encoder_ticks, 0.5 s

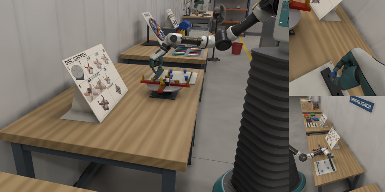R joints 23 41 68 49 -60 -19, 518 -531 882, 0 0 -100, 100 5 0, 2, tips 15 33 124, 16 57 125, 6 44 71, -10 40 63, -21 39 57. Torso joints 412. Base. Camera 1010 991 1327, -25 -90 -36, -97 26 1
2311,2511,2827,2601,1360,1831,2,15,33,124,16,57,125,6,44,71,-10,40,63,-21,39,57,412,0,0,2048

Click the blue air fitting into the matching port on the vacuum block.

2311,2518,2842,2603,1348,1842,0,16,44,121,17,47,122,6,44,66,-9,41,57,-21,40,52,412,0,0,2048
